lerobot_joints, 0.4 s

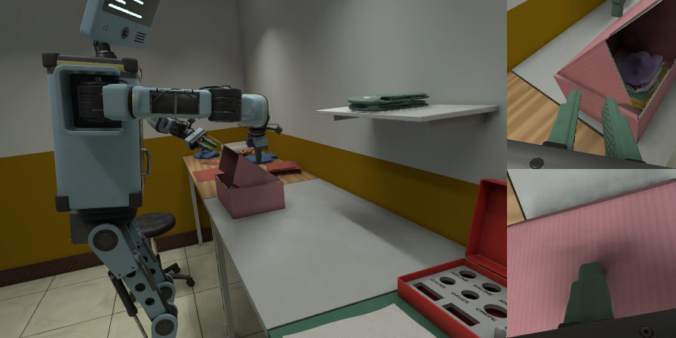R joints 91 14 -95 75 92 -66 62, 509 13 186, 4 29 -96, -2 -96 -29, 0. L joints 68 90 -95 132 -7 -3 48, 367 267 229, 64 -64 -43, -77 -51 -39, 24. Torso joints 515. Base. Camera 148 -1209 466, 26 94 -24, 95 -29 -10
{"right_j1.pos": 90.8, "right_j2.pos": 13.7, "right_j3.pos": -95.3, "right_j4.pos": 75.1, "right_j5.pos": 91.6, "right_j6.pos": -65.7, "right_j7.pos": 61.6, "right_grip.pos": 0, "left_j1.pos": 67.9, "left_j2.pos": 89.9, "left_j3.pos": -94.6, "left_j4.pos": 132.5, "left_j5.pos": -6.7, "left_j6.pos": -3.2, "left_j7.pos": 47.6, "left_grip.pos": 21, "t1.pos": 515.3, "forward.pos": 0.0, "left.pos": 0.0, "turn_left.pos": 0.0}

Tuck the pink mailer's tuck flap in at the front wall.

{"right_j1.pos": 90.8, "right_j2.pos": 13.7, "right_j3.pos": -95.3, "right_j4.pos": 75.1, "right_j5.pos": 91.6, "right_j6.pos": -65.7, "right_j7.pos": 61.6, "right_grip.pos": 2, "left_j1.pos": 68.1, "left_j2.pos": 89.4, "left_j3.pos": -92.6, "left_j4.pos": 126.4, "left_j5.pos": -2.9, "left_j6.pos": 15.1, "left_j7.pos": 33.4, "left_grip.pos": 21, "t1.pos": 515.2, "forward.pos": 0.0, "left.pos": 0.0, "turn_left.pos": 0.0}
